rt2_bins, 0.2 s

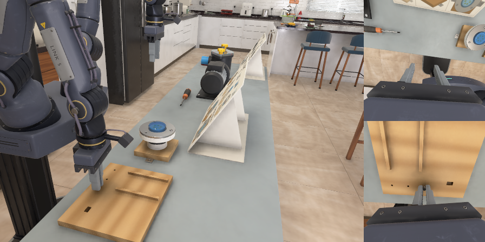R 345 -279 37, 0 0 -100, 9 -100 0, 8. L 339 236 262, 0 0 -100, 0 -100 0, 50. Base. Camera 649 -769 486, -16 89 -43, 98 20 5

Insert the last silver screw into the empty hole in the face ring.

0 128 129 138 128 128 133 254 128 128 128 128 128 128 140 128 128 128
